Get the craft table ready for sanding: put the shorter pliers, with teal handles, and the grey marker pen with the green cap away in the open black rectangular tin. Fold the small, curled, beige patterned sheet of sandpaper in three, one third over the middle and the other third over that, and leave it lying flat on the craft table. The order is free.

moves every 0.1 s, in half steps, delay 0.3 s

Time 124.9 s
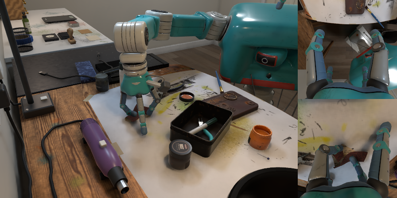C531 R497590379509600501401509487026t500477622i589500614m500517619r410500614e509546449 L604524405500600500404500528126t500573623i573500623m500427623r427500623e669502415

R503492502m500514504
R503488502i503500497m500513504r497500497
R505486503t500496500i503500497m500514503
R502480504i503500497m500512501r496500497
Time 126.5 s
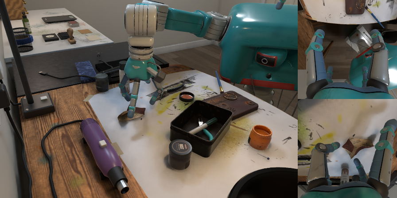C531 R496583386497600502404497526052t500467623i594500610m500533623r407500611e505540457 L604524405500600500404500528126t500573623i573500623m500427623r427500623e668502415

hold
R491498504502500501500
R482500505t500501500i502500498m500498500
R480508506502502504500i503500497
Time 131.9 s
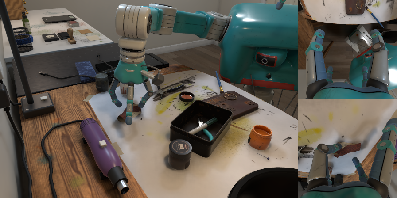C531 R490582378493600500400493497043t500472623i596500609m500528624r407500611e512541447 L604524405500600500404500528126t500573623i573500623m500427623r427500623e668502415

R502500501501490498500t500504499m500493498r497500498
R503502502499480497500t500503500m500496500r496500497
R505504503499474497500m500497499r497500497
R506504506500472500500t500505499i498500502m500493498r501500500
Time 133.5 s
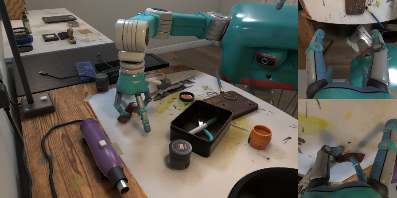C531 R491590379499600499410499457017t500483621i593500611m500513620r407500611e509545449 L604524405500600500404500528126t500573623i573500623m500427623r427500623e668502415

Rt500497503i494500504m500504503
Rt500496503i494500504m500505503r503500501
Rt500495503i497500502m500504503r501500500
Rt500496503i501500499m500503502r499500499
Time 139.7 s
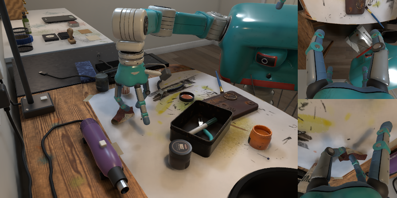C531 R491583378500600500409500458015t500486623i590500614m500515623r404500608e511542447 L604524405500600500404500528126t500573623i573500623m500427623r427500623e668502415

R501498503
hold
Rt500499500m500501500
R500492500500516500500t500490500m500510500
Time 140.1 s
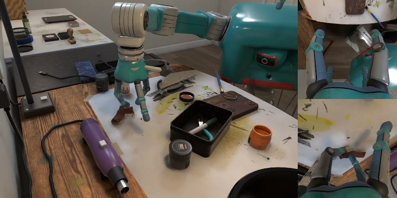C531 R491581378500600500409500458015t500486623i590500614m500514623r404500608e513541446 L604524405500600500404500528126t500573623i573500623m500427623r427500623e668502415

R499484502500538500500t500484500m500516500
R499480502500556500500
R499482502499568502500
R496486502499578502500
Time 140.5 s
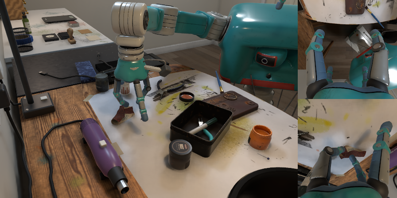C531 R491580378500600501406500465025t500480623i590500614m500519623r404500608e513541446 L603524405500600500404500528126t500573623i573500623m500427623r427500623e668502415

R491486504500586500500
R489490502500592500500
R487494501499596502500
R485498502499598502500
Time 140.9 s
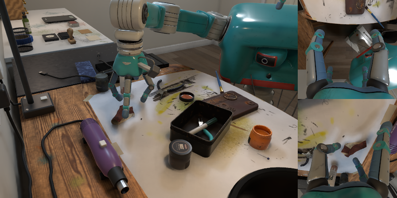C531 R490577378500600500402500517046t500470623i590500614m500530623r404500608e514540445 L604524405500600500404500528126t500573623i573500623m500427623r427500623e668502415

R482502503499598502500
R482506503500596500500
R482510503500592500500
R485514502499586502500
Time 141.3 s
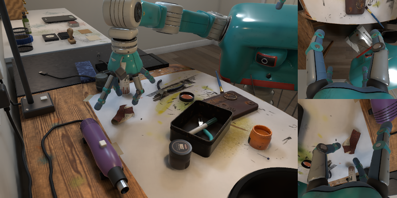C531 R487577378500600500437500578047t500470623i590500614m500530623r404500608e516539443 L603524405500600500404500528126t500573623i573500623m500427623r427500623e668502415

R486518503501580503500
R488520504500560500500
R492522502500534500500
R496516502500516500500
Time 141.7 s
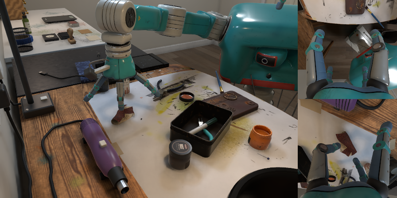C531 R483580379500600500506500600047t500470623i590500614m500530623r404500608e518541440 L603524405500600500404500528126t500573623i573500623m500427623r427500623e668502415

hold
hold
R497506501
R494516498
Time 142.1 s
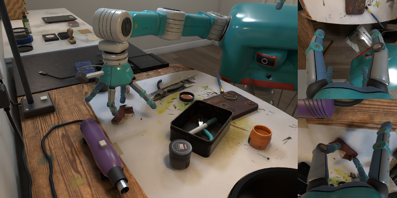C531 R482584379500600500523500597047t500470623i590500614m500530623r404500608e518543440 L603524405500600500404500528126t500573623i573500623m500427623r427500623e668502415

R497520498
R500516500
R501514503
R501516503
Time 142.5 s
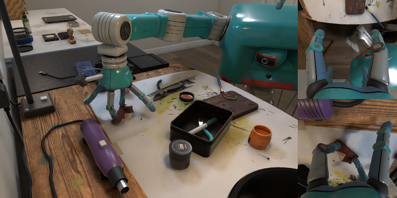C531 R481587378500600500522500597047t500470623i590500614m500530623r404500608e519545439 L604524404500600500404500528126t500573623i573500623m500427623r427500623e668502415

R500516500
R499514502
R501516503
R499520502
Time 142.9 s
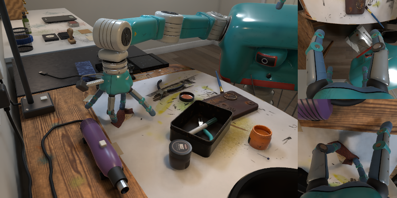C531 R481589378500600500522500597047t500470623i590500614m500530623r404500608e516546441 L604524405500600500404500528126t500573623i573500623m500427623r427500623e668502415

R500520500
Ri506500495m500499500
Rt500503499i505500496m500495499r501500501
Ri502500498r502500502
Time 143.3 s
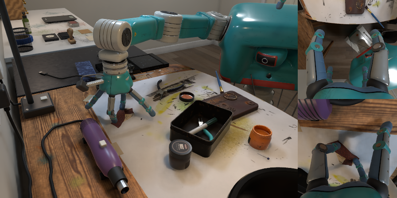C531 R481590378500600499523501597047t500469623i590500614m500530622r404500608e516546442 L604524405500600500404500528126t500573623i573500623m500427623r427500623e668502415

Ri499500500m500495500r503500503
Ri498500501r504500503
Ri495500503r505500504
Ri496500503r505500504
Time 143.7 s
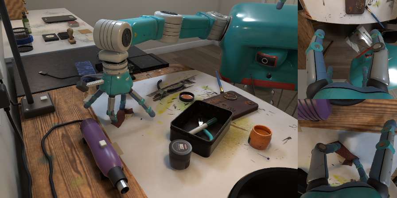C531 R481590378500600499523501597047t500470622i592500612m500530622r405500610e516546442 L604524405500600500404500528126t500573623i573500623m500427623r427500623e668502415

hold
R500512500i498500502r504500503
R500506500
R500502500
R500498500i499500501
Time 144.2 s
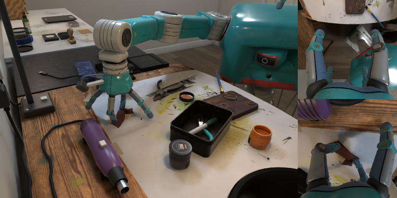C531 R481590378500600499523501597047t500469622i588500615m500530622r411500614e516546442 L604524405500600500404500528126t500573623i573500623m500427623r427500623e668502415

R501494503
R501490503
R501486503t500502500i500500499
R502482501i501500499
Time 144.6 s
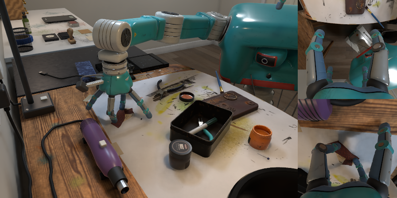C531 R481590378500600500522500597045t500470622i587500616m500529623r413500616e517546441 L604524405500600500404500528126t500573623i573500623m500427623r427500623e668502415

R502480501r499500499
R502478501t500497501i509500493m500504501r491500493
R504476505i509500493
R506484506
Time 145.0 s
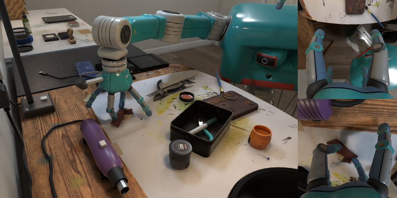C531 R481587378500600500522500598040t500473622i587500616m500526622r413500616e519545439 L603524405500600500404500528126t500573623i573500623m500427623r427500623e668502415

R502492504
hold
Rr499500499
hold
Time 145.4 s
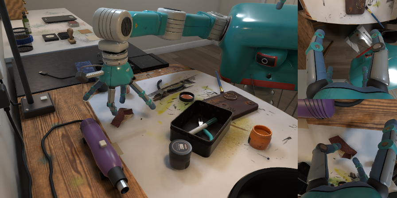C531 R482584379500600500522500597046t500470623i596500609m500529623r405500609e518543440 L603524405500600500404500528126t500573623i573500623m500427623r427500623e668502415

R504488505t500494500m500506500
R516462512t500486500m500515500
R528440523t500478500m500522500
R538430529499500502500t500479500m500522500
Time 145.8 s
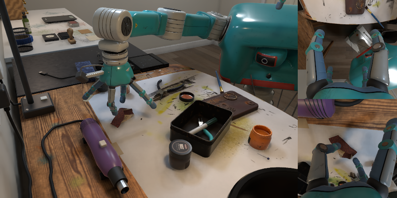C531 R482584379500600500522500598046t500470623i596500609m500530623r404500609e518543440 L603524405500600500404500528126t500573623i573500623m500427623r427500623e668502415

R542430534
R548428540t500494500
R553428548
R554430553e481464556
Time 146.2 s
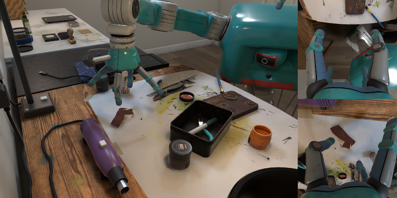C531 R487573383500600500522500598086t500449623i596500609m500549624r404500608e511538449 L604524405500600500404500528126t500573623i573500623m500427623r427500623e668502415

R551434558e487454558
R550442560e489462559
R544452558e491468551
R534462550e493476548
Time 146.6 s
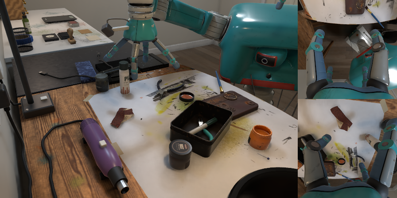C531 R499557394499600500522500598100t500443623i596500609m500557623r404500608e505528464 L603524405500600500404500528126t500573623i573500623m500427623r427500623e668502415

R528472542
R518480528
R510486518498500499500
hold
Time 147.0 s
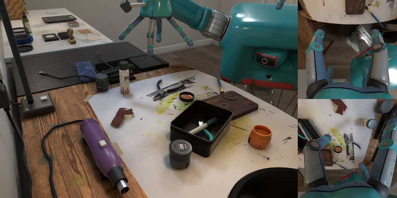C531 R508548406500600500522500598100t500443623i596500609m500557623r404500608e503522473 L604524405500600500404500528126t500573623i573500623m500427623r427500623e668502415

R502496504500500500500
hold
hold
hold
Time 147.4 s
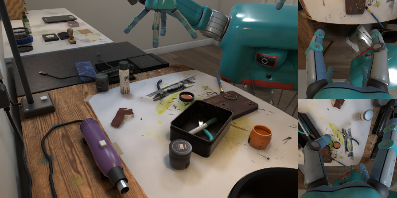C531 R510546409500600499522501597100t500443623i596500609m500557623r404500608e503522475 L603524405500600500404500528126t500573623i573500623m500427623r427500623e668502415

hold
hold
hold
hold
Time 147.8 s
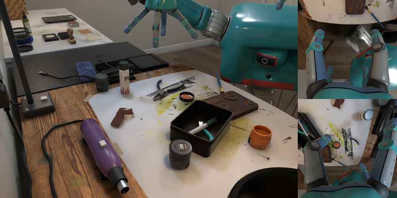C531 R510546409500600500522500597100t500443623i596500609m500557623r404500608e503522475 L604524405500600500404500528126t500573623i573500623m500427623r427500623e668502415

hold
hold
hold
hold
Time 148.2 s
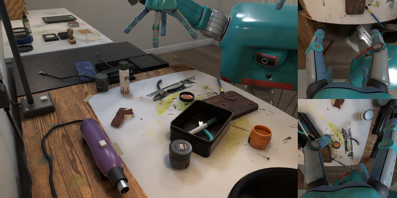C531 R510546409500600500522500597100t500443623i596500609m500557623r404500608e503522475 L604524405500600500404500528126t500573623i573500623m500427623r427500623e668502415

hold
hold
hold
hold
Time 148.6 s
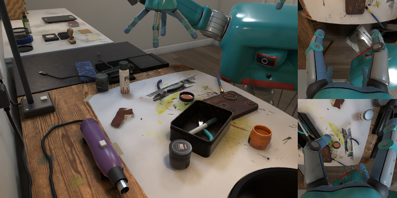C531 R510546409500600500522500597100t500443623i596500609m500557623r404500608e503522475 L604524405500600500404500528126t500573623i573500623m500427623r427500623e668502415

done
